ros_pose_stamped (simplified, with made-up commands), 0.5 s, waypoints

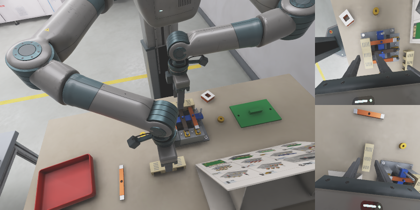R 627 -256 81, 0 0 -100, -98 18 0, 56. L 422 -119 118, 0 0 -100, 99 -17 0, 56. Base. Camera 851 -314 676, -61 15 -78, 34 94 -9
right_pose: {position: {x: 0.6268, y: -0.2558, z: 0.0809}, orientation: {x: 0.641, y: -0.767, z: -0.001, w: 0.002}}
right_gripper: {position: 0.0563}
left_pose: {position: {x: 0.4225, y: -0.1191, z: 0.1184}, orientation: {x: -0.766, y: -0.643, z: 0.000, w: 0.002}}
left_gripper: {position: 0.0565}
base: {forward: 0.0000, left: 0.0000, turn_left: 0.000}

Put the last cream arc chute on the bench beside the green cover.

right_pose: {position: {x: 0.6267, y: -0.2537, z: 0.0816}, orientation: {x: 0.641, y: -0.767, z: 0.000, w: 0.002}}
left_pose: {position: {x: 0.4233, y: -0.1169, z: 0.1186}, orientation: {x: -0.766, y: -0.643, z: 0.000, w: 0.001}}
base: {forward: 0.0001, left: 0.0000, turn_left: 0.000}
